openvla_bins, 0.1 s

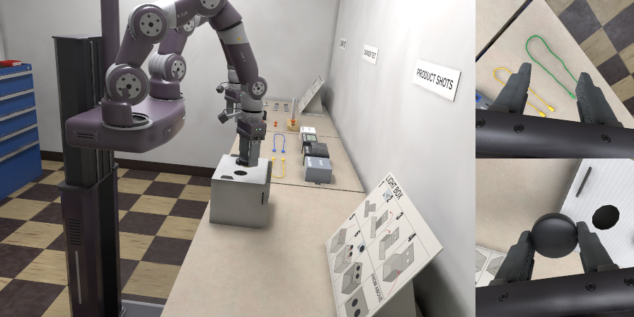R 33 2 1229, -6 94 32, -43 -32 85, 54. L -17 -178 1745, -6 94 33, -54 -31 78, 58. Base. Camera 651, 7 -94 -33

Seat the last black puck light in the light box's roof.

125 123 143 128 122 126 133 128 128 128 128 128 128 157 128 128 128
